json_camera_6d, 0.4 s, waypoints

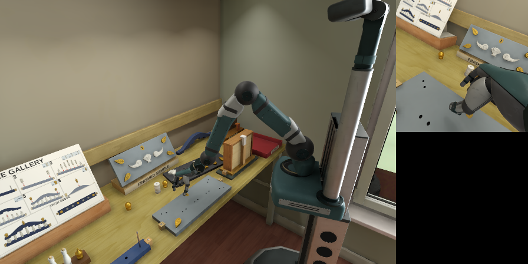R -95 299 1163, -20 97 11, -82 -23 52, 31, tips 15 15 124, 15 79 126, 7 43 74. Base. Camera 833, -4 -91 -42
{"arm": {"position": [-0.095, 0.299, 1.163], "rotation": [-0.535, -0.010, -0.845, -0.821, -0.229, 0.523], "gripper": 0.031, "thumb": [0.015, 0.015, 0.124], "index": [0.015, 0.079, 0.126], "middle": [0.007, 0.043, 0.074]}, "base": [0.000, 0.000, 0.000]}

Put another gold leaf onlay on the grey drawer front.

{"arm": {"position": [-0.114, 0.242, 1.317], "rotation": [-0.703, -0.004, -0.711, -0.681, -0.284, 0.675], "gripper": 0.031, "thumb": [0.015, 0.015, 0.124], "index": [0.015, 0.079, 0.126], "middle": [0.007, 0.043, 0.074]}, "base": [0.000, 0.000, 0.000]}
